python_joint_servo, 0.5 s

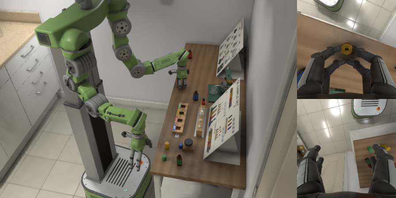R joints 20 -31 76 68 117 151 7, 413 -320 172, 0 0 -100, 0 100 0, 126, tips 18 -74 147, 18 74 147, -18 74 147, -18 -74 147. L joints 41 -2 16 87 136 125 32, 366 442 16, 0 0 -100, -45 89 0, 23, tips 18 20 146, 18 -19 146, -18 -7 142, -18 7 142. Torso joints 804. Base. Camera 878 -1136 1350, -33 68 -66, 92 39 -6
right.servo_j([0.354, -0.533, 1.331, 1.190, 2.050, 2.634, 0.125])
right.gripper.move(0.126)
right.move_thumb(0.018, -0.074, 0.147)
right.move_index(0.018, 0.074, 0.147)
right.move_middle(-0.018, 0.074, 0.147)
right.move_ring(-0.018, -0.074, 0.147)
left.servo_j([0.708, -0.038, 0.274, 1.522, 2.371, 2.188, 0.557])
left.gripper.move(0.023)
left.move_thumb(0.018, 0.020, 0.146)
left.move_index(0.018, -0.019, 0.146)
left.move_middle(-0.018, -0.007, 0.142)
left.move_ring(-0.018, 0.007, 0.142)
torso.move(0.804)
base.move(0.000, 0.000, 0.000)

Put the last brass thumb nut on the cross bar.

right.servo_j([0.353, -0.532, 1.330, 1.189, 2.050, 2.633, 0.126])
left.servo_j([0.726, 0.023, 0.364, 1.526, 2.183, 2.460, 0.787])
left.gripper.move(0.008)
left.move_thumb(0.018, 0.008, 0.142)
left.move_index(0.018, -0.002, 0.140)
left.move_middle(-0.018, -0.004, 0.140)
left.move_ring(-0.018, 0.004, 0.140)
